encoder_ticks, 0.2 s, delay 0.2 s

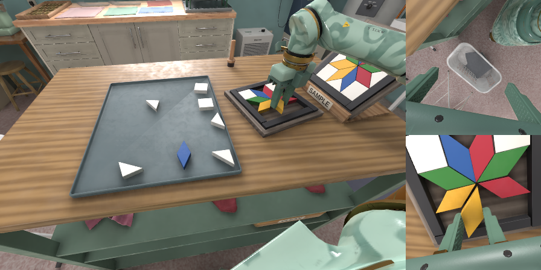R joints 95 81 -77 106 -130 121 -12, 430 -450 984, 0 -1 -100, -7 -100 1, 32. L joints 155 81 -115 139 164 -129 -149, 300 317 1082, 1 0 -100, -97 -26 -1, 110. Torso joints 277. Base. Head -28 48. Camera 161 -37 1310, 59 -32 -74, -47 -88 0
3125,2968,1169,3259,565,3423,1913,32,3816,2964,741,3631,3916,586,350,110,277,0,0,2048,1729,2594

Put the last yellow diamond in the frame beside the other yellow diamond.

3117,2969,1169,3259,568,3411,1924,22,3816,2964,741,3631,3916,586,350,110,277,0,0,2048,1728,2594
